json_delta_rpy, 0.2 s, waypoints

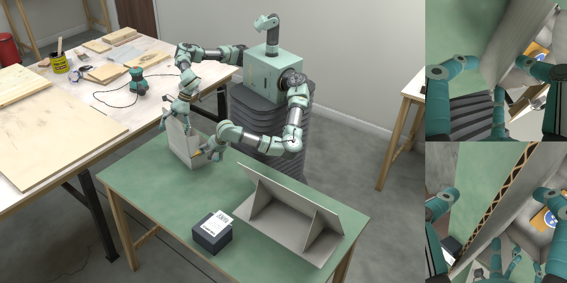R 640 1 206, 51 0 -86, -86 -1 -51, 111, tips 0 -64 147, 55 32 146, -55 32 147. L 513 131 77, 2 -53 -85, 86 -43 28, 59, tips 0 39 146, 31 -18 146, -35 -13 145. Base. Camera 1279 1291 1236, -44 -65 -62, -81 58 -4

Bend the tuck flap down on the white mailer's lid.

{"right": {"position": {"x": 11.1, "y": -0.3, "z": -12.4}, "rotation": {"roll": -0.2, "pitch": -8.2, "yaw": 0.0}, "thumb": {"thumb_x": 0.0, "thumb_y": 1.4, "thumb_z": 0.7}, "index": {"index_x": -0.8, "index_y": -0.1, "index_z": 0.4}, "middle": {"middle_x": -0.3, "middle_y": 0.2, "middle_z": 0.1}}, "left": {"position": {"x": 0.4, "y": 2.2, "z": -15.8}, "rotation": {"roll": 1.8, "pitch": 1.3, "yaw": 0.9}, "grip": 0.31, "thumb": {"thumb_x": 0.0, "thumb_y": -4.0, "thumb_z": 0.0}, "index": {"index_x": -3.0, "index_y": 2.0, "index_z": -1.0}, "middle": {"middle_x": 6.0, "middle_y": -3.0, "middle_z": 0.0}}, "base": {"forward": 0.2, "left": -0.5, "turn_left": 0.0}}
